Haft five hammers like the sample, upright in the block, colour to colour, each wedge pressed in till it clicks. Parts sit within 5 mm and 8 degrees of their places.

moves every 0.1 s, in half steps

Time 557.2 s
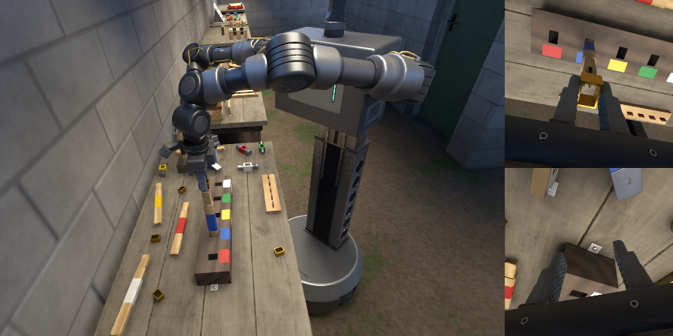C536 R446685510510597477573509568056e436581577 L461632408500600500495500600022e522544402

R479534603532482516500
R479534592528482516500
R486528569523486511500
R491520545516492508500
R495512520
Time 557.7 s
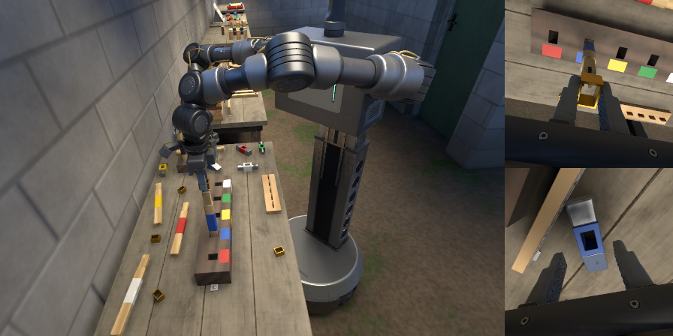C536 R442692531501600499563500578056e437581578 L461632408500600500495500600022e522543402

R499504506
hold
hold
hold
hold
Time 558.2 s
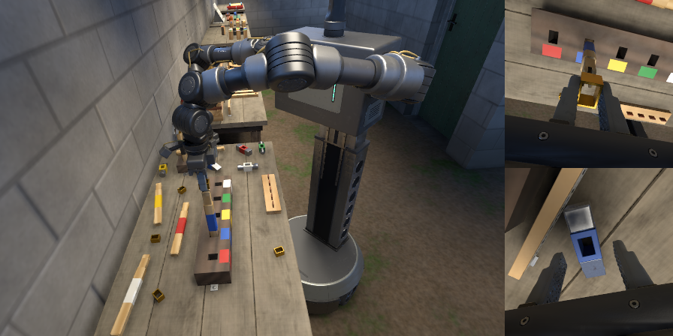C536 R442693532500600500563500578056e437582578 L461632408500600500495500600022e522543402

R498510499 L501504498
R496522498 L501510498
R498538499 L501518498500498500500
R499546497 L500526500
R500542500 L500536500
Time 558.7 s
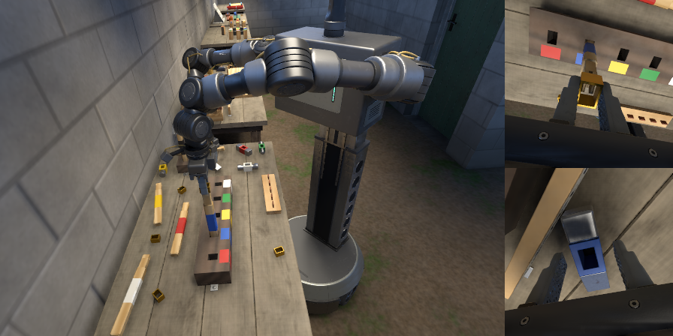C536 R441701531500600500563500578056e435585574 L461637408500600500494500600022e521546401

R500528500499498502460 L500542500
R500516500499498502460 L500548500
R501506498500500500460 L502550501e495544493
R500500500500500500460 L501542498
R500500500500500500465 L501528498
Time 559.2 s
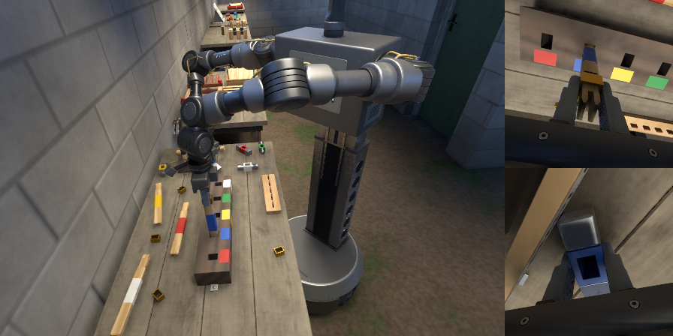C536 R441704531500600500562500578032e435588573 L461648407500600500494500600022e520555400

R500500500 L500512500
L502504501500500500518
L500500500
L500498500
hold
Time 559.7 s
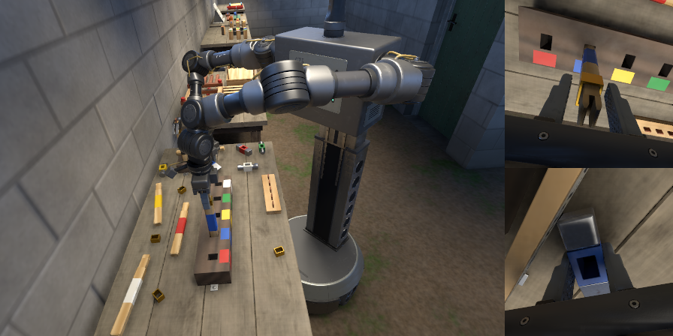C536 R441704531500600500562500578032e435588573 L461649408500600500494500600040e519556401

R500498500 L500496500
R504488497 L501488498
R507476490 L501472498
R519454471 L503448499
R528438451 L506426501502502501489
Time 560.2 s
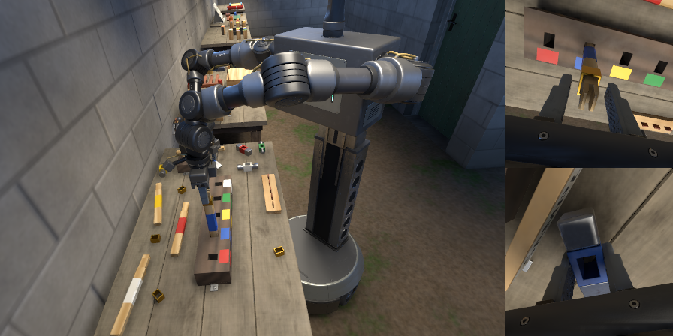C536 R443698528500600500563500578032e435586573 L461642408500600500494500600040e520552400

R531426428 L519418507502506501500
R527426413e469488431 L534424512500512500500
R522430406e464486409 L554448522500522500500
R517434401500496500500e465486403 L571474532500534500500
R513436400500490500500e470482394 L578500540500540500500
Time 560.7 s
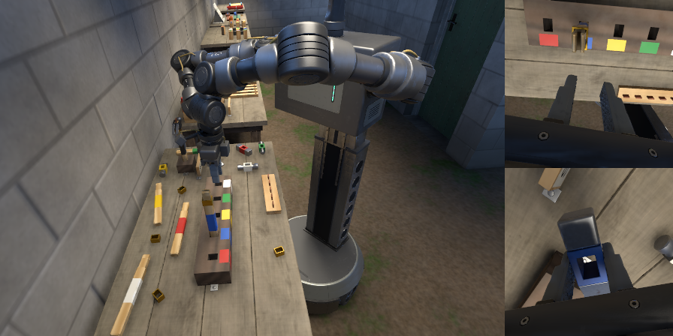C536 R449681505500600500561500579032e427583556 L473628413499600500514500599029e528537393

R513436400500486500500e475478392 L576518544501540498500
R513436400500482500500e479470392 L574534545501540498500
R513438400500478500500e486454384 L571542546501540498500
R512438399500476500500e492440385 L567548546500540500500
R512436399500478500500e499436388 L562554546500542500500
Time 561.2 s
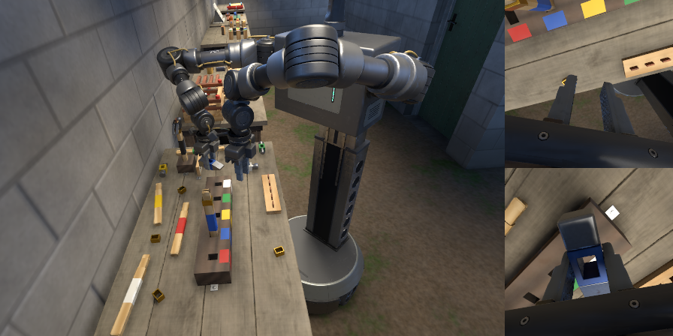C536 R452666479500600500546500589032e422573527 L491638425499600500548501588029e531538388

R513436400500478500500e510428393 L556558545501540498500
R515438401500476500500e514436402 L554562544501540498500
R514440402500476500500e522450409 L550566544502540501500
R516440399500478500500e527450413 L546570543500542500500
R516440399497478501500e535438415 L542572543500540500500
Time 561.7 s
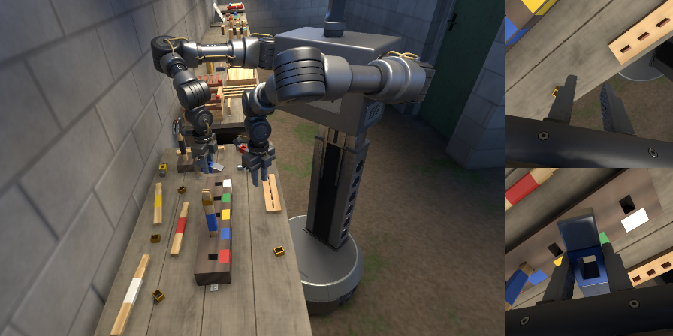C536 R455651453500600501527499596032e426559502 L504655436500600500577500564029e526547391

R518438400497478501500e540436417 L538572541500540500500e475570519
R518440400500478500500e544448419 L533574541500540500500e481598506
R521442399500478500500e547462423 L532578540500540500500e488612505
R520444396499476502500e553464424 L528580538500540500500e493614510
R520448396499476502500e557466423 L524580536500540500500e497610514
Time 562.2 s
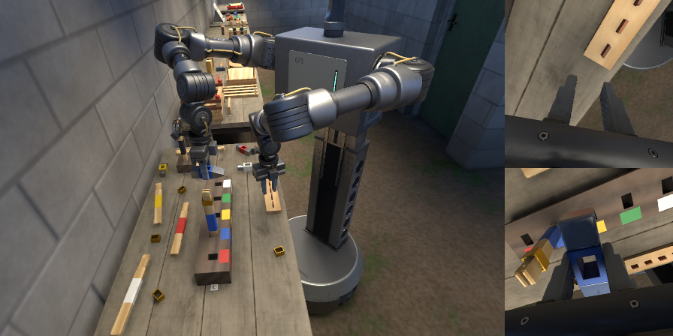C536 R460637426500600501506499600032e438546481 L512675446500600500595499533029e521572394

R516458399498480499500e560474427 L520580536500540500500e503602521
R513468406498484499500 L517578533500538500500e506594523
R505484431499488502500 L512562526499530502500e510578516
R500494455499492502500 L507540517499520502500e508550511
R498498481 L504520511500510500500
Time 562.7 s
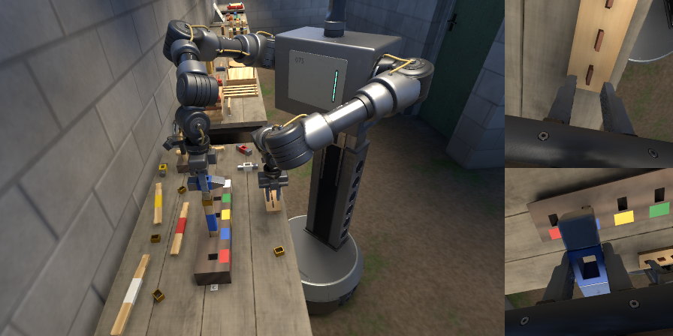C536 R462632407500600501494499600032e451543465 L515691452500600500600500507029e523594399

L500506504
R501496503
hold
hold
hold
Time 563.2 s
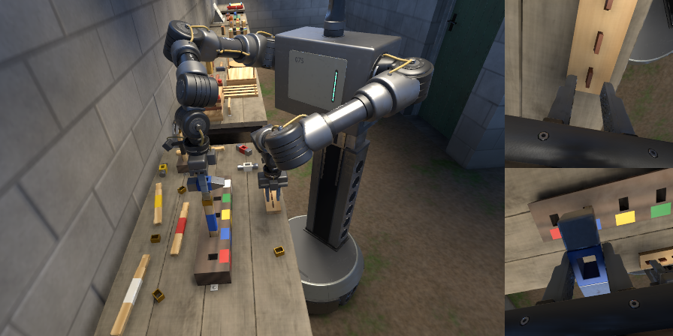C536 R462632407500600500494500600032e451543465 L515691453501600500600499506029e523594400

R499500502 L503510499
R497506501499500502500 L502522501499500502500
R497514501 L502530501
R499520502499498502500 L500528500501500503471e512532497
R499532502 L502518501e512526495
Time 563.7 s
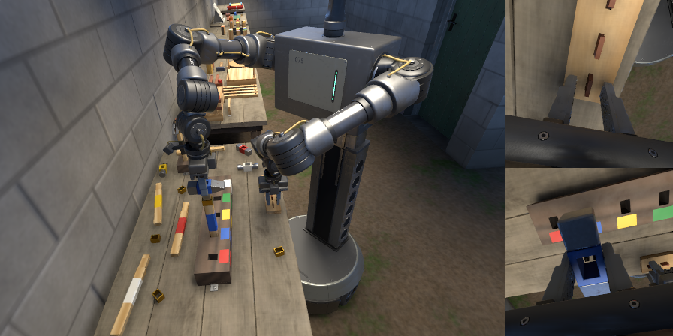C536 R461637408499600500494500600032e451545464 L515697453499600500600501506025e524599400

R500538500 L500508500e506512496
R502532501
R502520501
R502508501
R502504501500500500518 L502498501
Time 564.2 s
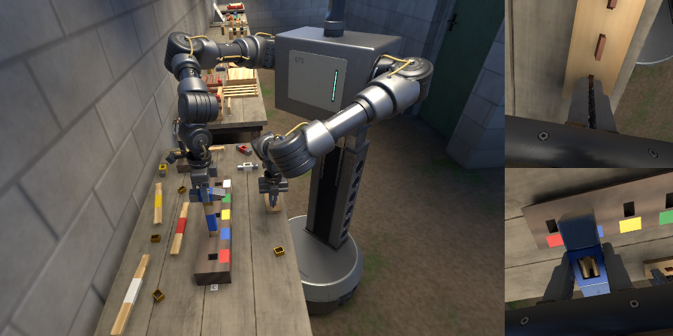C536 R461643407499600500494500600032e450550463 L515698453499600500600501506004e525601399

R502500501 L503488499500498500500
L499474497
L495452493500490500500
R499496502 L493434488499482497500
R500486500 L487420480501472498500
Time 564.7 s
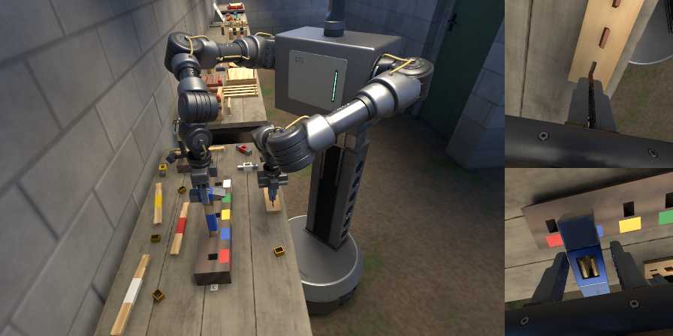C536 R461643408499600500494500600050e450550463 L514687451500600500599500516004e524594397

R499474502500500500504 L481416475500464500500e494432475
R496452507500502500500 L476418471500460500500e492412480
R488434516498506499500 L470420470500460500500e493400483
R467440535497516496500 L466422470500460500500
R447462554498526495500 L461424470501460498500
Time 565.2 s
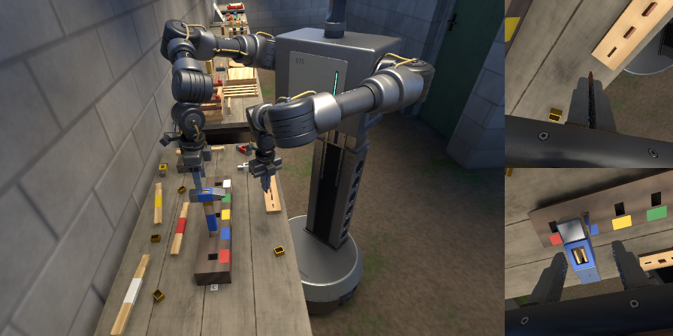C536 R457630413500600499501501600054e447543469 L507666443499600500587501549004e523573391

R428492565496534494500 L456428467501460498500e508422488
R419522565496538494500 L451432463498460499500e508422488
R417544564495540493500 L449434464500460500500e510434494
R420552563495542493500 L449436464500460500500
R422558560495540493500 L448438461500460500500e512438499
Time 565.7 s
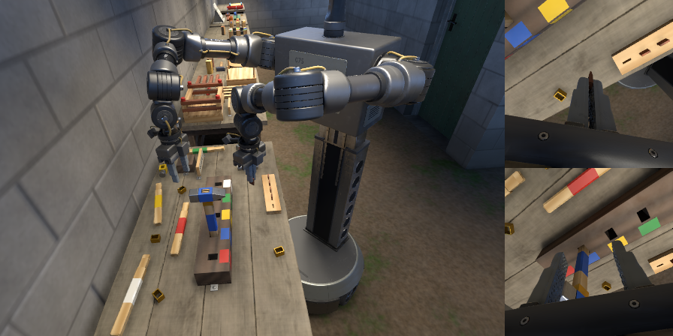C536 R436638429505600493536505593054e432549490 L494648434500600500564500577004e525556388

R424558556495540493500 L444438459500460500500e509440504
R427564558495540493500 L442440458500460500500
R429564559496540494500 L442442460500462500500
R429568559496540494500 L442446458499462502500
R430568557495540493500e484546559 L441450456500460500500e500460522
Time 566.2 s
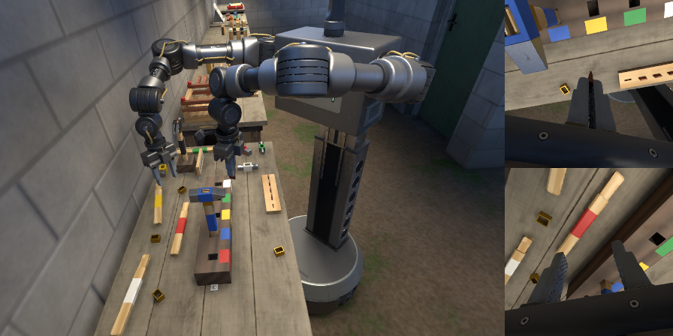C536 R417655444508599487567504574054e424562508 L479633423500600501533500594004e527545389

R433570559495538493500e488544556 L441454451500460500500e494464530
R435570560494540495500 L439458448499460502500
R435572560495540496500 L441476447499462502500
R438574559496540494500 L444492446500466500500
R440576560495540493500 L457504457500474500500
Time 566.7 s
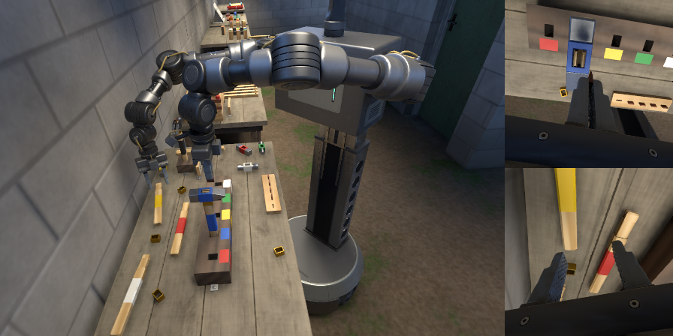C536 R401674460508598480589502546054e422575520 L464627410500600501500499600004e524542397

R442578559495538493500 L470506470497484501500
R449580559495532496500 L487506485497492501500
R456576554496526498500 L497502496
R469560541498516499500
R481542524
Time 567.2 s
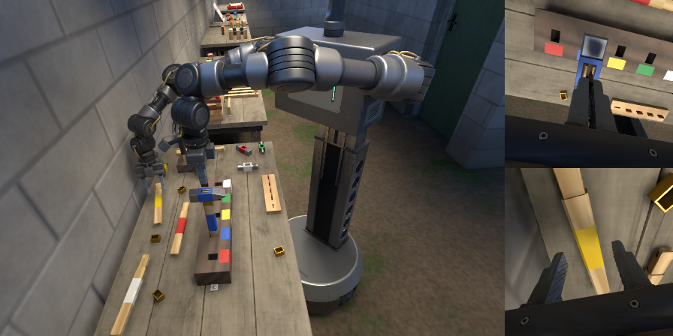C536 R389693473507597475597500525054e424589525 L461627408499600500495500600004e522544400

R493522510
hold
hold
hold
hold
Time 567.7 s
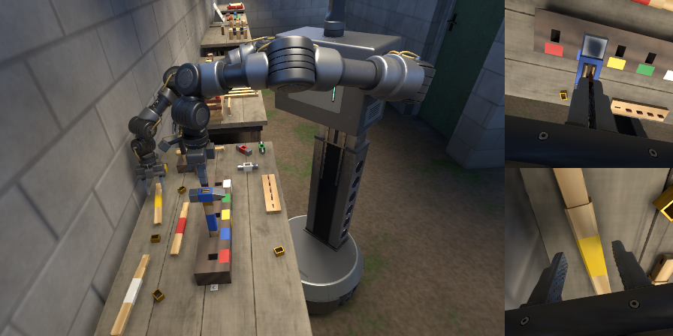C536 R389694474506597475597500525054e425591525 L461627408499600500495500600004e522544400

R501508498 L500506500
R503518499 L499514502501498498500
R503530499 L499520502
R500538500 L500524500
R500534500 L500528500
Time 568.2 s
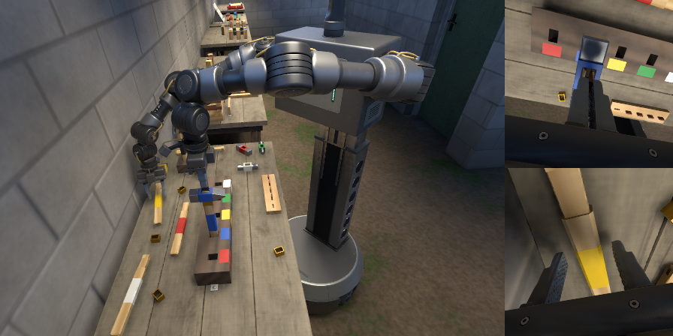C536 R389701474506597475597500525054e426595522 L461632408500600500494500600004e521547400

R502524501500500500460 L503530499
R502512501500500500460 L501526498
R501506498500500500460 L500522500
R498500499500500500463 L501522503
L502526501
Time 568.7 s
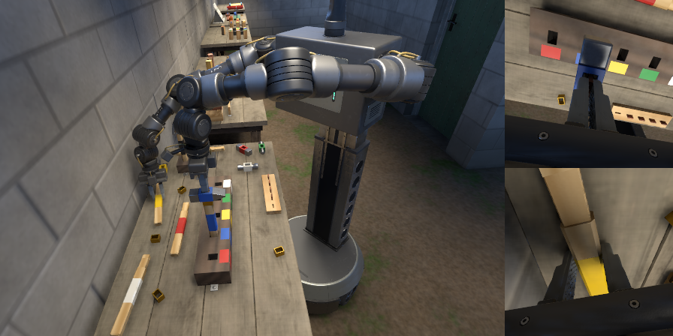C536 R390703474506597475597500525029e427598520 L461635408499600500494500600004e521550400

R498502499
L500524500
L500516500
L500506500
L500496500
L500488500
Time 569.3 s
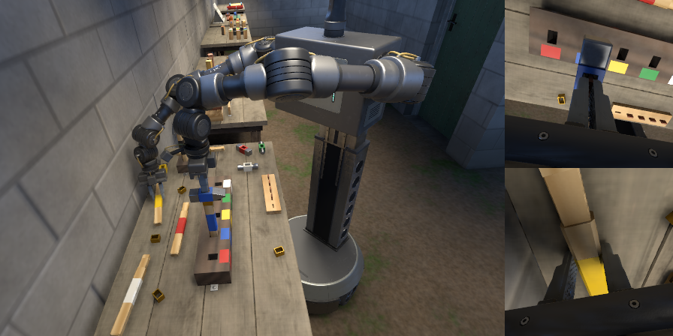C536 R389703474507597475597500525029e427598520 L461635408500600500494500600004e521550400

L502486501
hold
hold
hold
L500494500
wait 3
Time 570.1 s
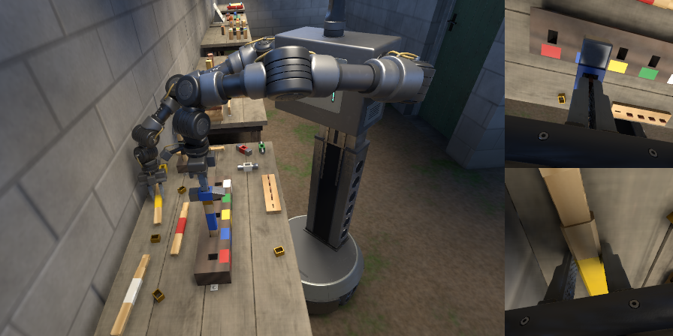C536 R389703474507597475597500525029e427598520 L461634408500600500494500600004e521549400

R500490500 L502498501
R503478499499498502500 L502504501
R504462497498492508500e489460532 L502506501
R505450498497486514500 L504504502
R507446495496478522500 L504504502
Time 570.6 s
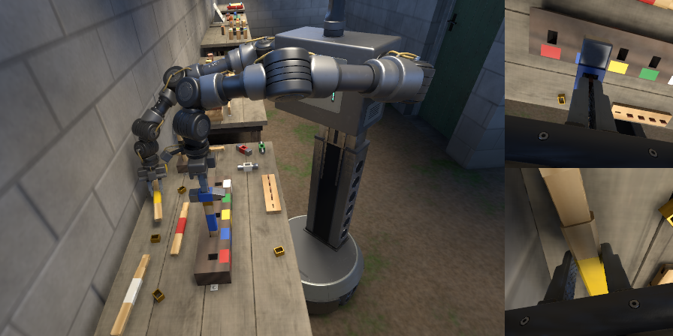C536 R390695473501597475595507532029e425592526 L461635408500600500494500600004e521549400

R511450492494474526500 L502504501500500500519
R512454490494472526500
R511454487494472526500 L500502500
R514456485496472527500
R518456482495472529500
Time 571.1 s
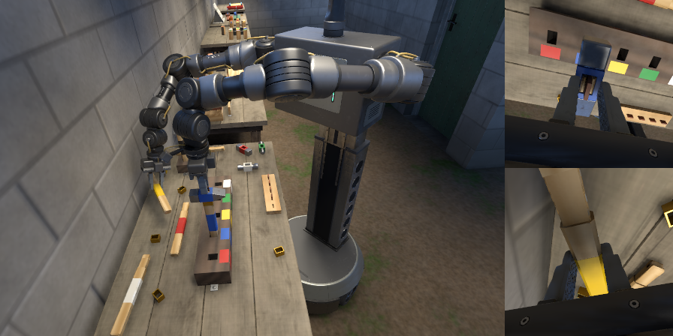C536 R392685471486594470581528551029e423583537 L461636408500600500494500600023e521550400

R520456481495472529500 L504490500
R521458479495472529500 L505482498
R521460479496472527500e501482521 L518468491
R522462477494472526500e501482521 L535460484
R524462478494472526500 L559456471e549448437
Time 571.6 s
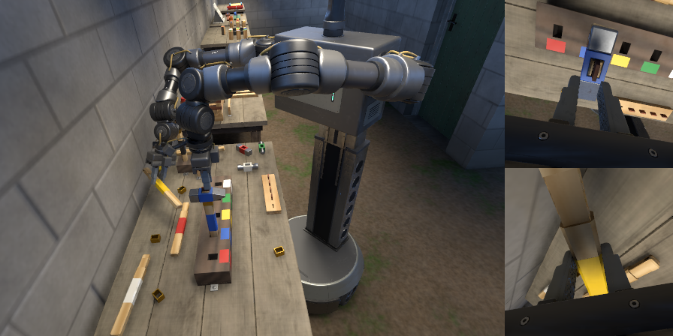C536 R398674465471587460553550568029e424578544 L466629405500600500494500600023e524545395

R527462477495472529500 L580462464e561444425
R529460476495472529500 L588466465e568448424
R529462476495472529500 L583474472
R529466476496470527500 L562484482
R529468476496470527500 L538494490
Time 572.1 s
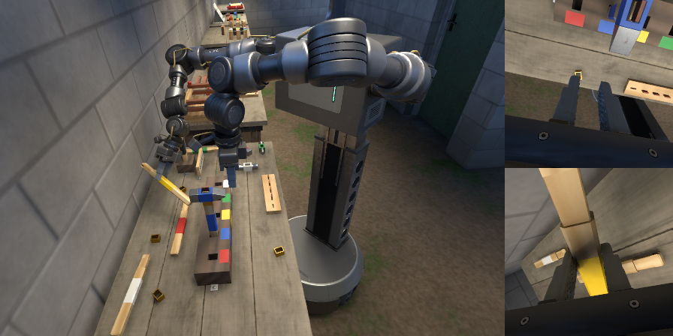C536 R405664458462576448519562576029e424576548 L485622398499600500494500600023e539534378

R529468476493472528500 L518500495
R531468477493472528500
R534468476493472528500
R536468476496472527500
R536470476495472529500 L502500501
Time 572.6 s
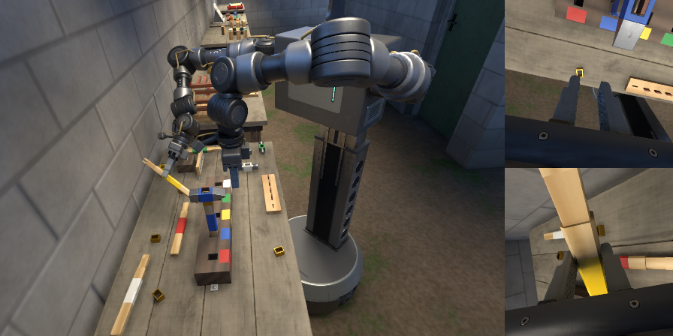C536 R414656452459564435484565574029e425578552 L486622398500600500494500600023e541534376

R536470476495472529500
R538472476495472529500e503514504
R538472476493470528500e502510501
R541474475495470529500e502514501
R541474475495472529500e503520499
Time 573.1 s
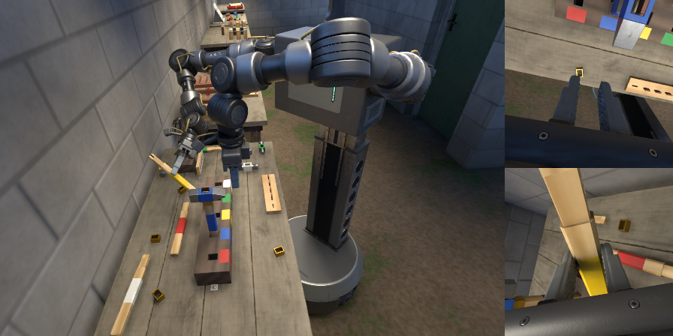C536 R422650447462552423453561564029e426582553 L486622398500600500494500600023e541534376

R543476476496472527500e502518496
R543478476496470527500
R545478477495470529500
R545478477493472528500
R546480478493472528500
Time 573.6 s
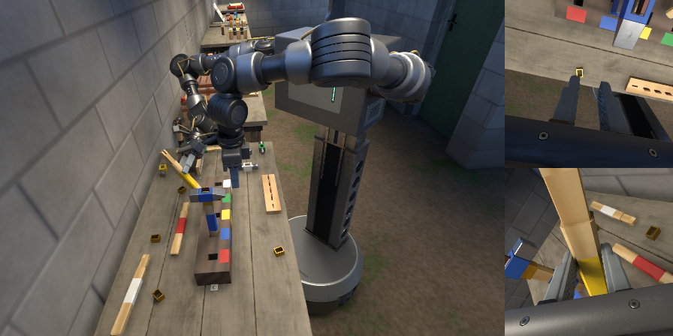C536 R433644441471541413425547547029e426586552 L486622398500600500494500600023e541534376

R546482478495472529500
R546484478495472529500
R548486479496470527500e497502483
R548488479496470527500
R548490479495472529500
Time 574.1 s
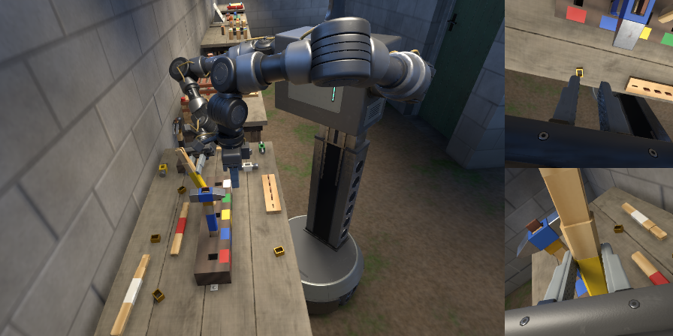C536 R447640434488531406405525521029e426589548 L486622398500600500494500600023e541534376

R549494482495472529500
R549498482496472527500
R546506483497474525500
R544514484496476522500
R533516487497482516500
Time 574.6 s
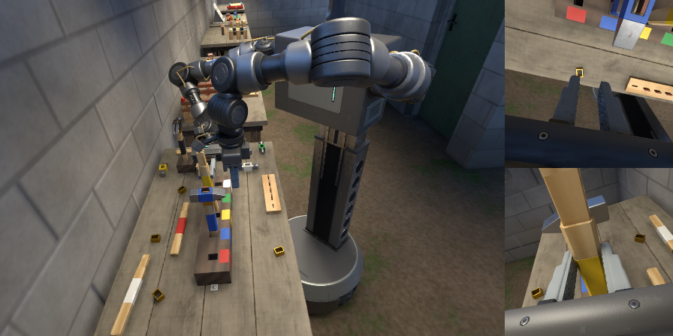C536 R459642430503526404400503498029e426592543 L486622398500600500494500600023e541534376

R521516493497490510500
hold
hold
R500498500500500500500
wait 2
R500504500
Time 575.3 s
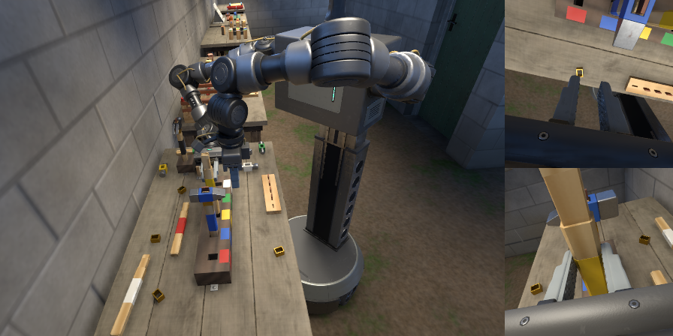C536 R460644429505526404400500495029e426594541 L486622398500600500494500600023e541534376

R500512500
R499522502e500506491
R499528502502500501500e502510487
R500540500
R500548500
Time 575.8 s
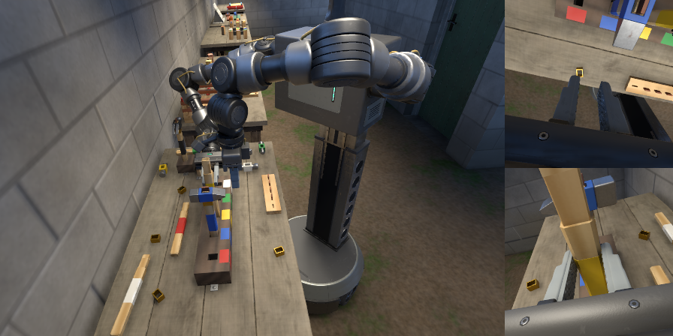C536 R460650429505527404400500495029e427597539 L486622398500600500494500600023e541534376

R500554500
R499554502
R502546501
R502532501
R500516500
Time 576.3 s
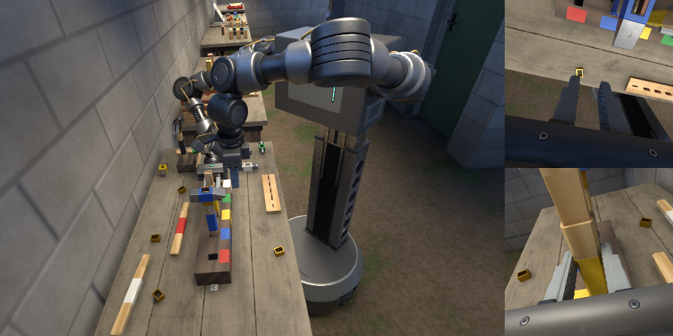C536 R460662429505526404400500495029e429605537 L486622398500600500494500600023e541534376

R500504500500500500523
hold
R501502503
hold
hold
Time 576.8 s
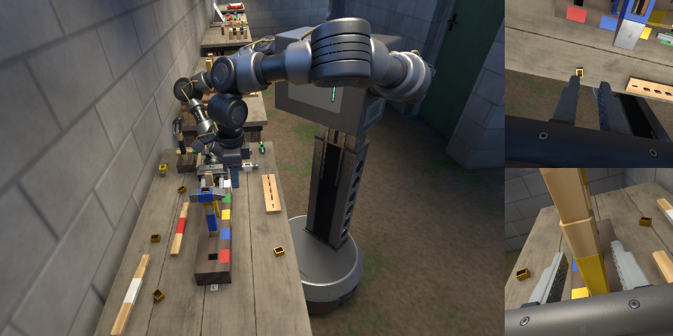C536 R460663429505526404400500495052e430605537 L486622398500600500494500600023e541534376

R500496509
R499492520
R497486534504500500500e500486545
R492480543511500501500
R490472535520500501500
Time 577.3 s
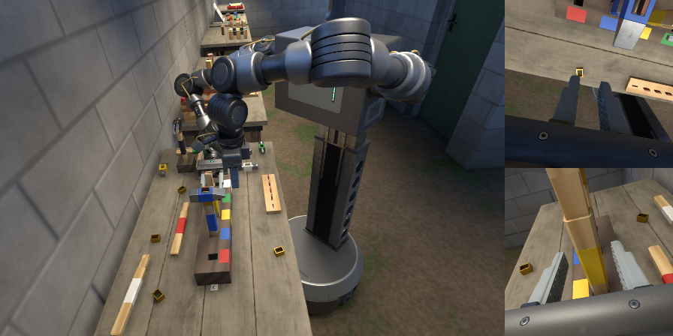C536 R459660436505530405400500495052e429602544 L486622398500600500494500600023e541534376

R485466522529498501500
R483464512537498502500
R483464512538500503500
R483464516540500504500
R481466520541500502500e486414484
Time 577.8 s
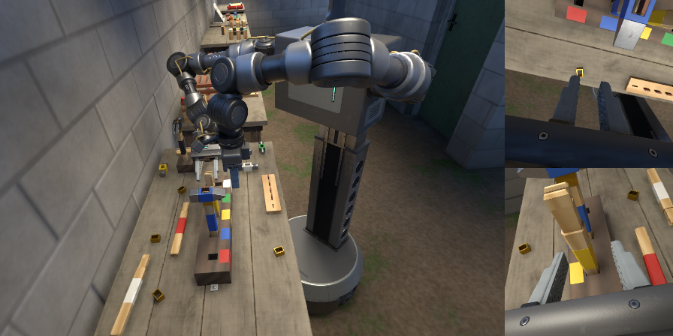C536 R456652440505554416400500494052e424581547 L486622398500600500494500600023e541534376

R481466524541500502500e487414476
R483466525541500502500e491412464 Le499500502
R485464526541500502500e495408451
R487462527541500502500e500408445
R490462529541500502500e506408443
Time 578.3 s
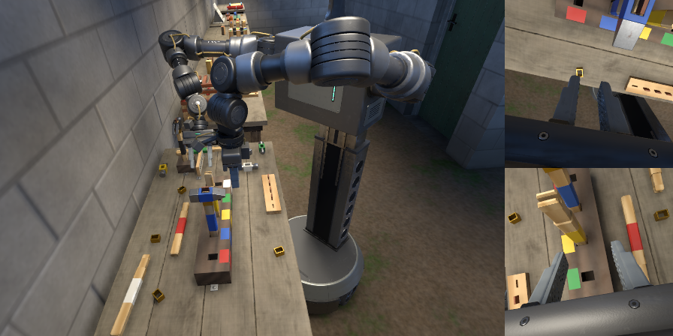C536 R451642447503582442400500494052e423559538 L486622398500600500494500600023e541533376

R492462530541500502500e511412441
R493460528541500502500e516414439
R495460529541500502500
R498458528541500502500
R503456526541500502500
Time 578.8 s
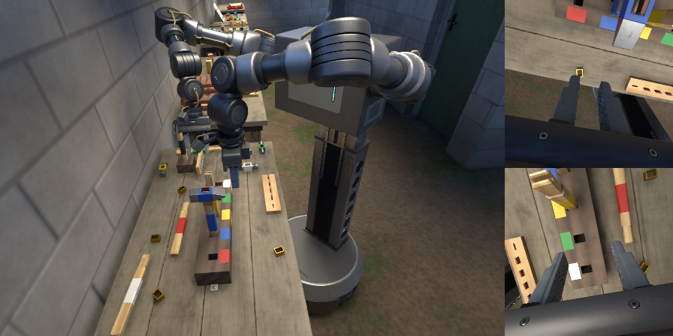C536 R449631455501596474400499494052e427538525 L486622398500600500494500600023e541534376

R507456521539500501500
R512460517536500500500
R515472510527500500500
R513482504515500501500
R508492502
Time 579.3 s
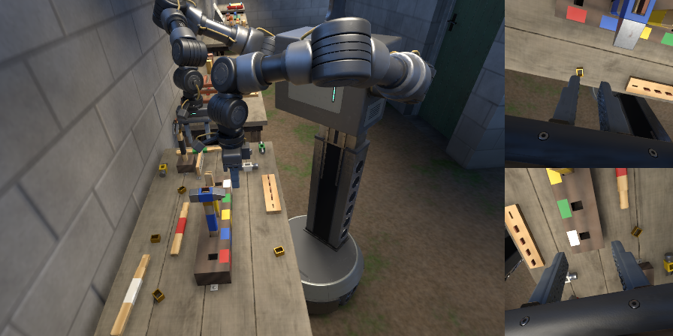C536 R451623459500600499400500495052e433527512 L486622398500600500494500600023e541534376

hold
hold
hold
hold
hold
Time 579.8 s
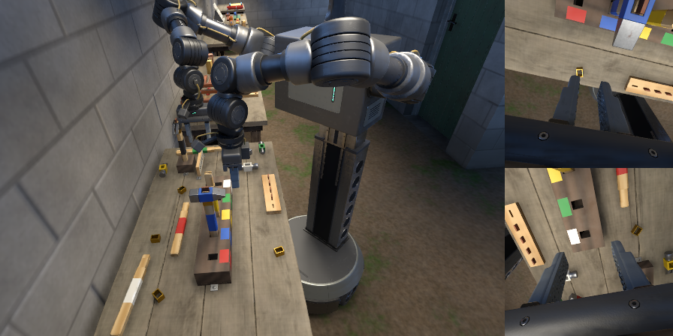C536 R451622459500600500400500495052e433526512 L486622398500600500494500600023e541534376

B501500499
B509500491
B524500476
L494502499 B539499461
R488508497 L487506496 B548498451
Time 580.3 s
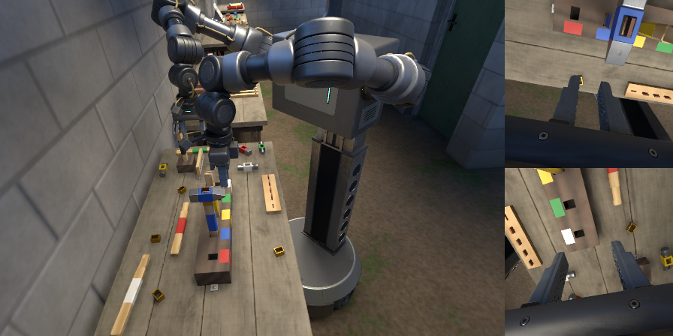C536 R444621461499600500400499501052e428526514 L475621398499600500501500600023e527534372

B549498450
R496502503501500498500 B544498457
B532499468
B516499484
R515492501 L515494501 B504500491
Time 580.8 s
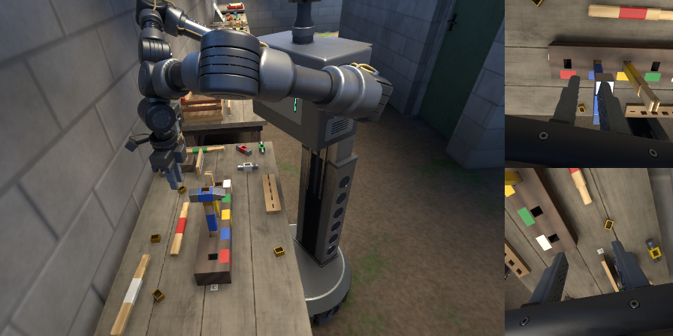C536 R422623466501600500401501515052e417527522 L444623400501600500515500599023e495534368

B499500485
R506496501 B498500470
L496500505 B499500455
R490506506 L490502506 B500500443
B501500435
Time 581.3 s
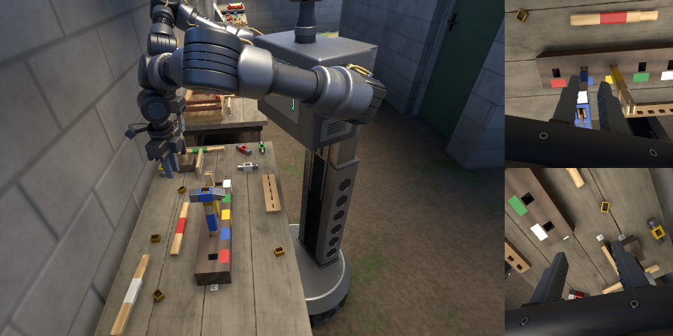C536 R424622480500600500403500525052e424526539 L439622411500600500525500597023e482534376

B500500431
R506496501 L504498500 B499500429
B499500430
L502500501 B500500434
B500500440
